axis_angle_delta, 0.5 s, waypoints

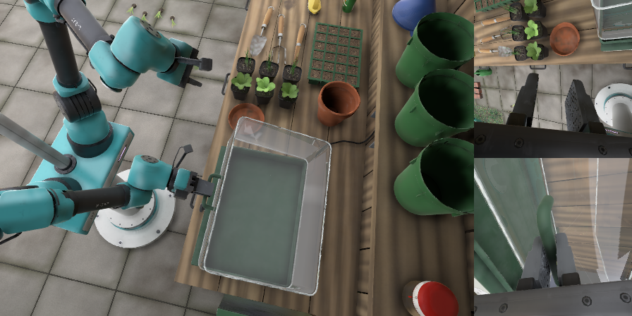R 625 -2 233, 94 7 -33, 33 3 94, 12. L 539 230 459, 40 39 -83, -16 -86 -49, 35. Camera 769 -196 1065, -10 35 -93, 96 28 0

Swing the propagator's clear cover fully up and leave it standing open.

right position: 7.0 1.0 10.0; rotation: -0.18 0.86 0.49 1.0; gripper: 0.0
left position: 7.7 2.3 -4.0; rotation: 0.70 -0.57 -0.43 21.2
